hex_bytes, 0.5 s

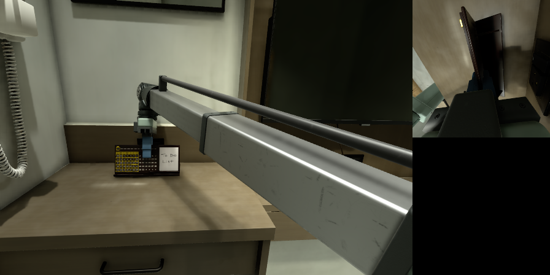R -200 250 666, 3 95 -30, -9 30 95, 12. Camera 1172, 1 26 96, 100 -3 0

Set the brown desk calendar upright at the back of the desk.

80081083C800800800EC3
